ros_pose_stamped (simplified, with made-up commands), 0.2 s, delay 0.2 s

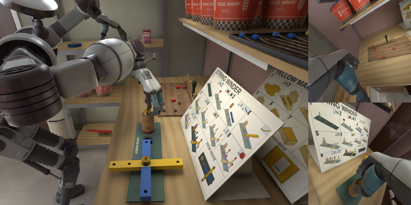R 531 -508 1018, 2 -1 -100, 7 -100 1, 40, tips 21 26 153, 34 87 155, 9 87 155. L 509 15 1203, 0 0 -100, -100 0 0, 119, tips 21 14 152, 30 -130 154, 6 -130 154. Camera 270 -1134 1406, 35 81 -47, 91 -41 -2
right_pose: {position: {x: 0.5314, y: -0.5080, z: 1.0177}, orientation: {x: 0.999, y: 0.035, z: 0.008, w: 0.003}}
right_gripper: {position: 0.0405}
right_thumb: {thumb_x: 0.0211, thumb_y: 0.0263, thumb_z: 0.1533}
right_index: {index_x: 0.0339, index_y: 0.0869, index_z: 0.1549}
right_middle: {middle_x: 0.0089, middle_y: 0.0874, middle_z: 0.1545}
left_pose: {position: {x: 0.5087, y: 0.0152, z: 1.2032}, orientation: {x: 0.707, y: -0.707, z: 0.000, w: 0.001}}
left_gripper: {position: 0.1190}
left_thumb: {thumb_x: 0.0215, thumb_y: 0.0136, thumb_z: 0.1519}
left_index: {index_x: 0.0299, index_y: -0.1296, index_z: 0.1536}
left_middle: {middle_x: 0.0058, middle_y: -0.1301, middle_z: 0.1545}

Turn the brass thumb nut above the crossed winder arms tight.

right_pose: {position: {x: 0.5304, y: -0.5088, z: 1.0174}, orientation: {x: 0.976, y: 0.218, z: 0.008, w: 0.001}}
right_gripper: {position: 0.0385}
right_thumb: {thumb_x: 0.0214, thumb_y: 0.0287, thumb_z: 0.1530}
right_index: {index_x: 0.0345, index_y: 0.0869, index_z: 0.1550}
right_middle: {middle_x: 0.0087, middle_y: 0.0878, middle_z: 0.1547}
left_pose: {position: {x: 0.5086, y: 0.0151, z: 1.2032}, orientation: {x: 0.707, y: -0.707, z: 0.000, w: 0.000}}
